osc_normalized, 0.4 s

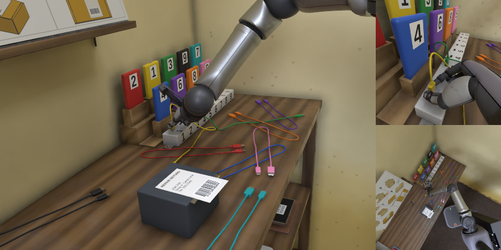R 324 -627 51, 49 -51 -70, -72 -69 0, 8, tips 16 26 104, 14 55 105, 6 38 53, -8 36 47. Base. Camera 561 257 419, -28 -88 -38, -94 33 -8

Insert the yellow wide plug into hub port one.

[-0.008, -0.005, 0.019, 0.000, 0.000, 0.000, 0.76, -0.013, -0.011, 0.000, -0.006, 0.001, 0.000, 0.000, -0.007, 0.039, 0.000, -0.012, 0.033, 0.000, 0.000, 0.000]
